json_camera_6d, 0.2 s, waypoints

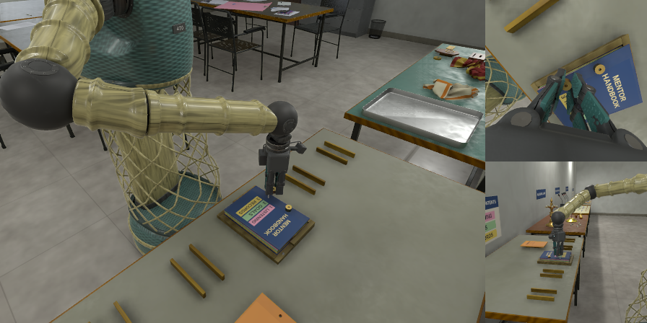R 93 76 842, 0 78 62, 3 62 -78, 14. Base. Camera 653, 0 -79 -61
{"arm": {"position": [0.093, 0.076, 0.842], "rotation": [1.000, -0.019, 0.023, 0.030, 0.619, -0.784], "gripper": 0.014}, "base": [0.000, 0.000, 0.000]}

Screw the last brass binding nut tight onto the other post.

{"arm": {"position": [0.087, 0.080, 0.845], "rotation": [1.000, -0.013, 0.028, 0.030, 0.612, -0.790], "gripper": 0.000}, "base": [0.000, 0.000, 0.000]}
